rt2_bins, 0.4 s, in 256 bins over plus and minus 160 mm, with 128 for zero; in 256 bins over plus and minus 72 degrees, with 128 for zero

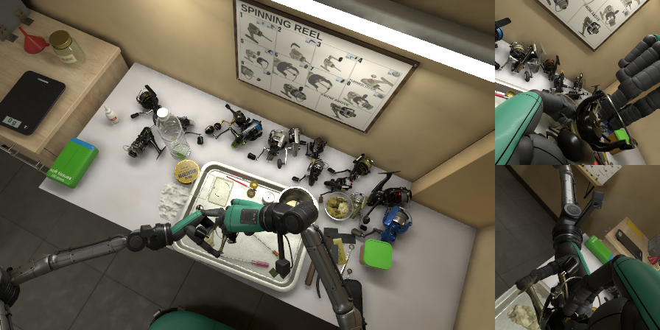R 522 4 226, -4 21 -98, -22 95 21, 6, tips 12 36 124, 23 52 124, 8 62 126, -10 43 56, -22 42 51. L 503 25 177, -8 -98 -16, -99 7 8, 80, tips 13 3 125, 25 -90 126, 5 -94 126, -10 -43 56, -22 -42 51. Base. Camera 399 -78 1039, 34 12 -93, 35 -94 0

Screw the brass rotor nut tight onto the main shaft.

0 128 128 128 128 127 137 237 129 128 128 128 132 128 127 126 128 128 126 130 128 127 130 130 131 129 127 131 113 80 129 128 128 128 128 128 128 128 128 128 128 128 128 128 128 128 128 128
